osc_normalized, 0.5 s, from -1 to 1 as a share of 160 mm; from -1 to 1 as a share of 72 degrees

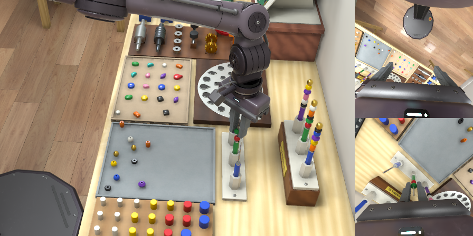R 567 -515 125, -1 0 -100, -34 94 0, 16. L 304 -52 413, 0 0 -100, 0 100 0, 110. Base. Camera 85 -1170 922, 32 65 -69, 90 -43 2

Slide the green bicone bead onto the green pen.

[0.003, -0.003, -0.058, 0.000, 0.000, 0.000, 0.78, 0.000, 0.000, 0.000, 0.000, 0.000, 0.000, -1.00, 0.000, 0.000, 0.000]
